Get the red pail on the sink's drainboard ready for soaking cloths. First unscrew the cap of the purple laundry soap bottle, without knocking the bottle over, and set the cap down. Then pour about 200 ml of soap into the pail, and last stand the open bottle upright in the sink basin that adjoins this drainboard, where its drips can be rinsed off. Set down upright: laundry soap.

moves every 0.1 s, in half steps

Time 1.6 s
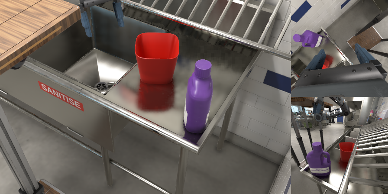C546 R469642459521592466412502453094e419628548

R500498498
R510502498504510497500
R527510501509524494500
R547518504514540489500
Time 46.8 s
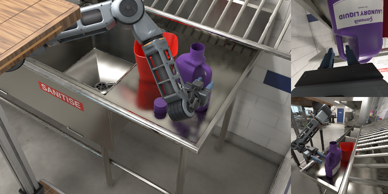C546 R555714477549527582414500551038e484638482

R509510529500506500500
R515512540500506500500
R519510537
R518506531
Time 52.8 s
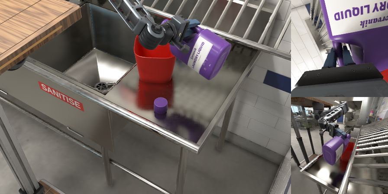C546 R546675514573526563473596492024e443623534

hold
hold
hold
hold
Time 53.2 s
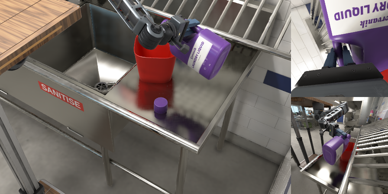C546 R545675515573526563473596492024e443623534

hold
hold
R498490498495500493500
R496490499
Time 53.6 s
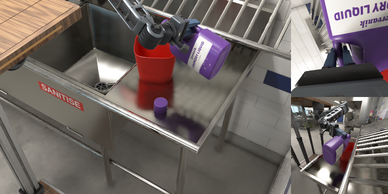C546 R545675515573525563474596492024e443624534

R496490499495500495500
hold
hold
hold
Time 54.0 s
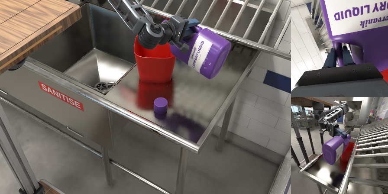C546 R545675515574525563475596491024e443624534

hold
hold
hold
hold
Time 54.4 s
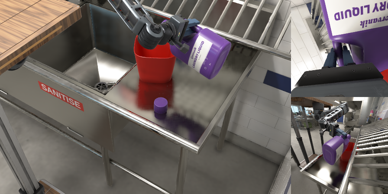C546 R545675515574525563475596491024e443624534

R496490499495500495500
R494490499493500493500
hold
hold
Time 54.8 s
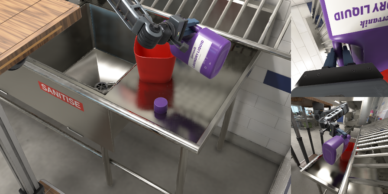C546 R545675515574525562476597489024e442624535

R498490498
hold
hold
R497490496
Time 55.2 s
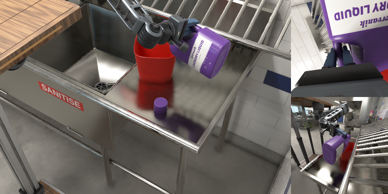C546 R545675515574525563476597489024e442624535

hold
hold
R496490499495500495500
R496490499495500493500
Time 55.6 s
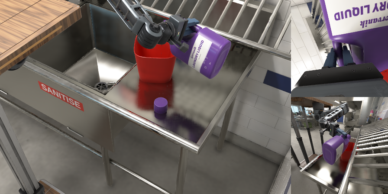C546 R545675515574525562477597489024e442624535

R496490499495500493500
hold
R496490499
hold
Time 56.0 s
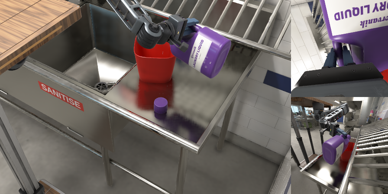C546 R545675515574525562478597488024e441625536

hold
hold
hold
hold
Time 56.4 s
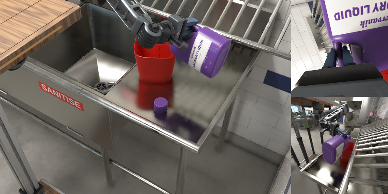C546 R545674515574525562478597488024e441625536

R494490501492500491500
R491488504490500488500
hold
R496488499495500495500
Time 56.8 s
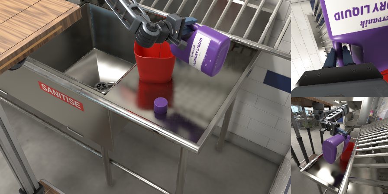C546 R544674516575523561482597485024e440626537

hold
R498490498
hold
hold
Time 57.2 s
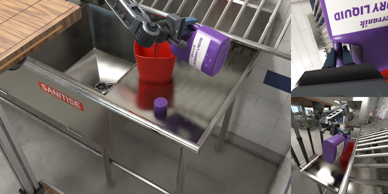C546 R544674516575524561482597484024e439626537

hold
hold
hold
hold
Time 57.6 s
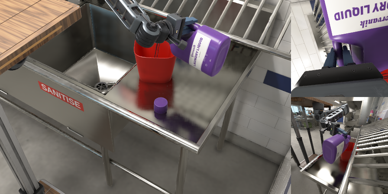C546 R544674516575524561482597484024e439626537

hold
hold
R501492494500500502500
R504494491505500505500
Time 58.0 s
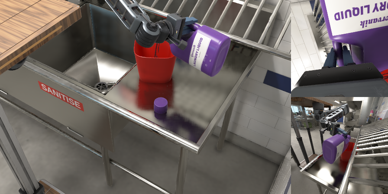C546 R544674516575524562481597485024e440626537

R506496489507500507500
R504498491508500509500
R504496491508500511500
R506496489508500511500
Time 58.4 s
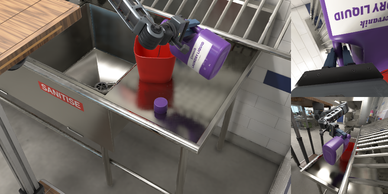C546 R546675514573526564472596494024e444623533

R504498491510500510500
R506500489510500510500
R509500482511500514500
R517502470511502516500
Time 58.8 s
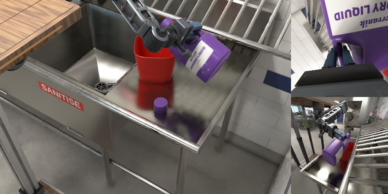C546 R548677512569528566461592503024e449622529

R523508461514506522500
R530514454516506523500
R530520452517506525500
R526524453517504525500
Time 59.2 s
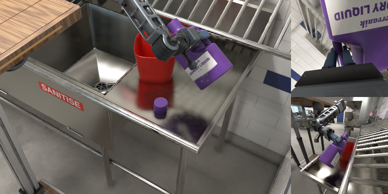C546 R554682504566531568444581517024e459621520

R521528460519504527500
R519528460519506527500
R516530465521506527500
R512528467521504527500
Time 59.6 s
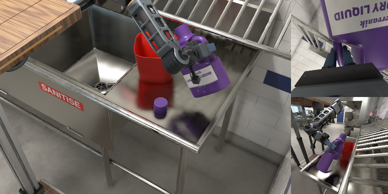C546 R559690497562534571430564531024e468624509

R511528470521504527500
R509528470521504527500
R506526475521504527500
R502526479523504528500
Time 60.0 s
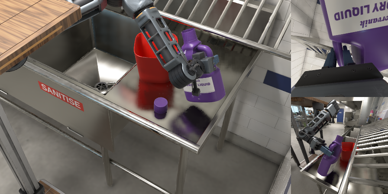C546 R562698491557533575420543542024e475628500

R501524482523504528500
R499526484523504528500
R495524485525506526500
R492526489525506526500
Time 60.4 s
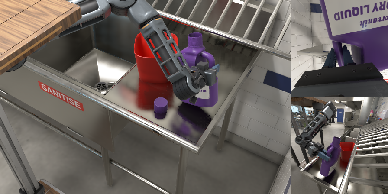C546 R563704488554531578416522549024e480632492

R492520491520506523500
R493512495515504518500e511518484
R493502497510502510500e507514493
R494496499508500509500
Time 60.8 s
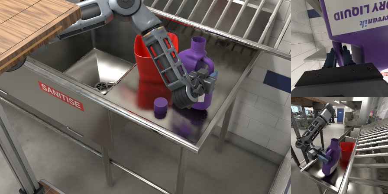C546 R562710487553528580416505554024e482636489

hold
R496488499
hold
hold
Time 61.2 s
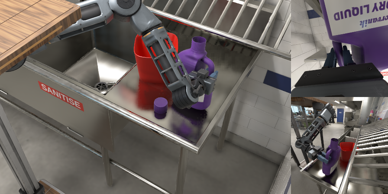C546 R562710487553528580416504554024e482636489

R496492499505500507500
hold
hold
hold
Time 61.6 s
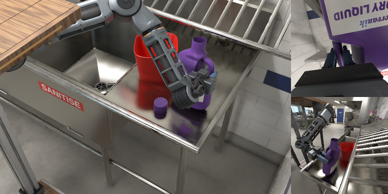C546 R562710487553528580416502554024e482636489

hold
hold
hold
hold
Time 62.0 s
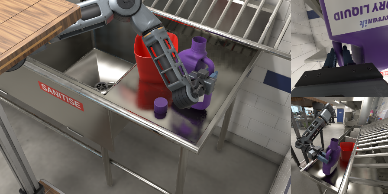C546 R562710487553528580416502554024e482636489

hold
hold
R492502499512500500500
R488514500520500496500
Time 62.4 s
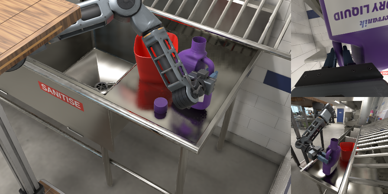C546 R561711487553526581416502554024e482637488

R489522498518500497500
R492516499510498500500
R494512499
R496510499
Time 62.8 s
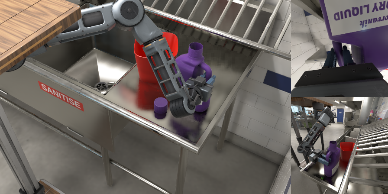C546 R560716487553518583416502554024e484643485

hold
R494504501
R494502503500500502500
hold
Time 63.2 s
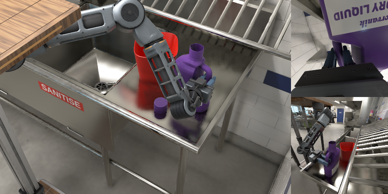C546 R561717487553517583416500554024e484643484

hold
R494502503500500502518
R494506503
hold
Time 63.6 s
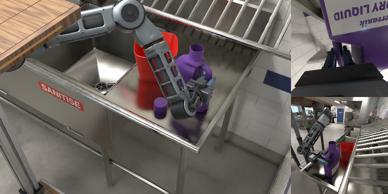C546 R561717487553517583416499554025e484644484

R494504503498500500500
hold
R496498499
hold
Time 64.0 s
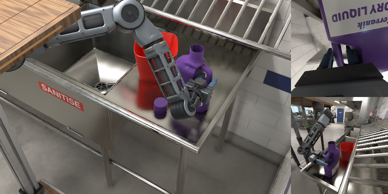C546 R560718487553517583416499554042e484644484

R488492488
R476484470
R467480455
R464482450
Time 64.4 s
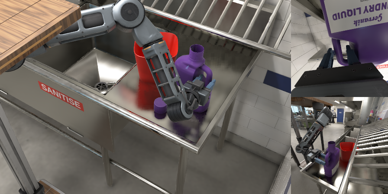C546 R557716482553518583416499554042e485642483

R462484446494492499500
R459482440483484497500
R471474450473474497500
R495466472462464495503
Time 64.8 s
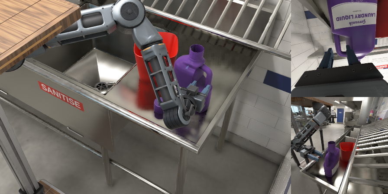C546 R550712471545526586411506545042e485641480

R513462492456458494500
R520462498456456494504e498486498
R520462498456456494500e499482492
R520462496456458494500
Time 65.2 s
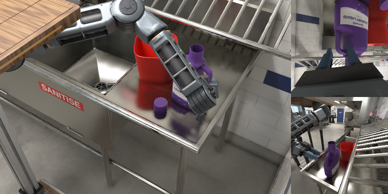C546 R553706470522548585403518516046e485638479

R515466505454458494500e496484503
R513472514456458494503e495484507
R512474520456458494500e493490516
R508480523456458494500
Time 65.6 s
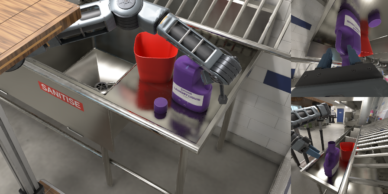C546 R558700472498575566406521474049e484636480

R509482525456458494500
R510480523456458494503
R505488526456458494500
R493506530458460493500
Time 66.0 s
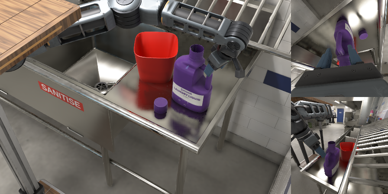C546 R560697477486592536420511441052e483638485

R483522531464466494500
R478530526473474495500
R480524516483484497500
hold
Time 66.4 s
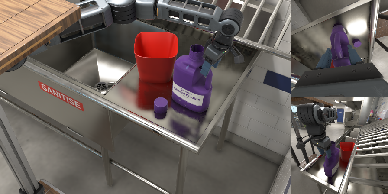C546 R556703483484598514434500425052e479642498

hold
R498496498
hold
hold
